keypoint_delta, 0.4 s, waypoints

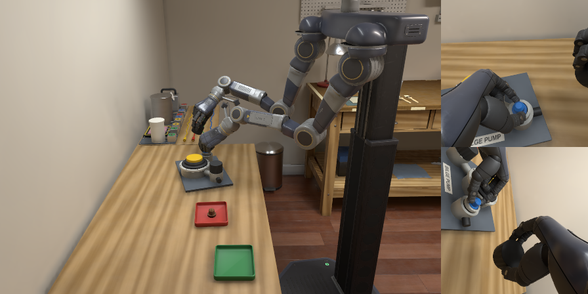R -117 556 1577, -45 89 -2, -42 -23 -88, 43, tips 14 17 124, 24 75 125, 6 75 126, -10 43 56, -22 42 51. L -80 615 1442, -18 87 47, 93 0 36, 9, tips 17 -29 124, 17 -61 126, 7 -45 63, -10 -43 56, -22 -42 51. Base. Camera 692, -1 39 92, 100 3 0

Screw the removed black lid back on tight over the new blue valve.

R500499499494498486508505513t502523495i498488498m500489497r500500500l500500500 L503484494520499507479499491t499516500i499481500m500500506r500502506l501502505 B500500500
